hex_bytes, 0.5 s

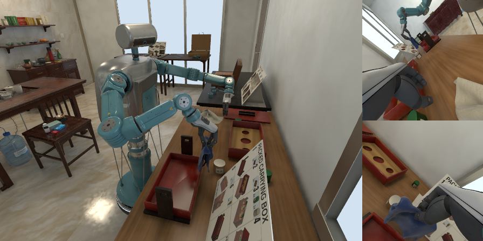R 101 466 657, 0 100 0, 97 0 -24, 0, tips 14 35 125, 20 49 125, 5 50 126. L 291 569 1171, -4 98 -17, 22 17 96, 31, tips 15 -24 125, 21 -70 126, 4 -69 125. Base. Camera 664, -1 47 88, 100 3 0

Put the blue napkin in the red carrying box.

2A76F28B27F07F883AFFF800800800800800800800800800800800800800800800AE9800800800800800800800800800800800800
